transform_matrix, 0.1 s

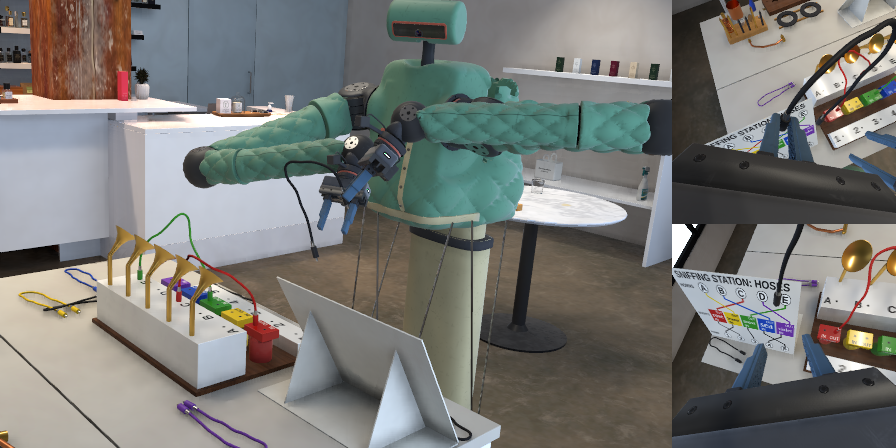R 561 193 354, 58 27 -77, 43 -90 0, 50. L 646 325 464, 64 -20 -74, -52 -82 -23, 13. Base. Camera 1687 1411 780, -66 -71 -25, -74 67 6
right matrix: 0.694 0.427 0.580 0.561 0.330 -0.904 0.270 0.193 0.640 0.004 -0.768 0.354; gripper: 0.050
left matrix: 0.564 -0.524 0.638 0.646 -0.539 -0.819 -0.197 0.325 0.626 -0.232 -0.744 0.464; gripper: 0.013
base: 0.000 0.000 0.000

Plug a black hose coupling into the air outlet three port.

right matrix: 0.694 0.427 0.580 0.561 0.330 -0.904 0.270 0.194 0.640 0.004 -0.768 0.354
left matrix: 0.489 -0.593 0.640 0.638 -0.634 -0.745 -0.207 0.327 0.600 -0.304 -0.740 0.449; gripper: 0.000
